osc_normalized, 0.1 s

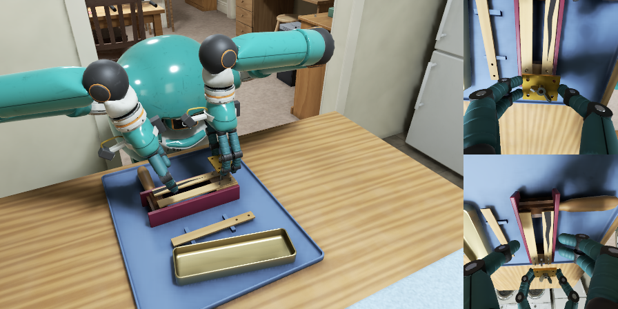R 480 -171 90, 2 33 -94, -100 6 0, 58, tips 0 -41 141, 12 34 135, -12 35 136. L 481 -46 89, 1 -1 -100, -100 5 -1, 53, tips 0 35 145, 12 -35 147, -12 -35 146. Base. Camera 1054 -324 531, -73 39 -56, 48 88 -1

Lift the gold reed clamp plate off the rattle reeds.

[-0.003, 0.023, -0.005, -0.032, 0.003, -0.005, 0.36, 0.000, 0.026, -0.031, 0.000, -0.025, -0.003, 0.000, -0.026, -0.003, -0.064, 0.033, 0.004, 0.000, 0.000, 0.000, 0.39, 0.000, 0.000, 0.000, 0.000, 0.000, 0.000, 0.000, 0.000, 0.000, 0.000, 0.000, 0.000]
